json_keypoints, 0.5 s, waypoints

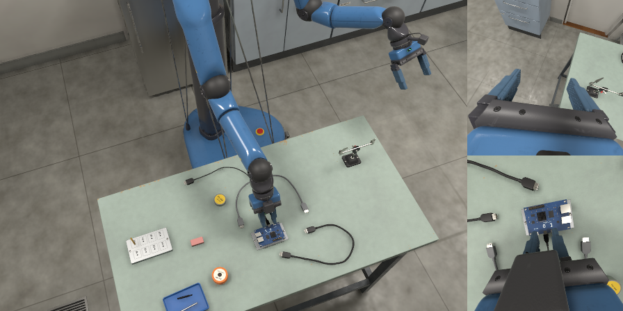R 606 -415 43, 37 -19 -91, -46 -89 0, 28. L 678 252 258, 72 -13 -69, -26 -96 -9, 94. Base. Camera 934 -873 1463, -36 34 -87, 72 69 -3
{"right": {"points": [561.6, -392.4, 152.4, 617.1, -393.6, 43.3, 595.0, -436.5, 43.2]}, "left": {"points": [592.3, 267.8, 340.6, 663.6, 197.4, 253.3, 693.1, 307.0, 263.4]}, "base": [0.0, 0.0, 0.000]}

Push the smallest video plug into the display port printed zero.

{"right": {"points": [533.0, -376.8, 226.9, 594.2, -369.1, 118.2, 562.0, -431.5, 118.4]}, "left": {"points": [590.6, 267.6, 341.3, 662.0, 197.2, 254.1, 691.5, 306.9, 264.2]}, "base": [0.0, 0.3, 0.000]}
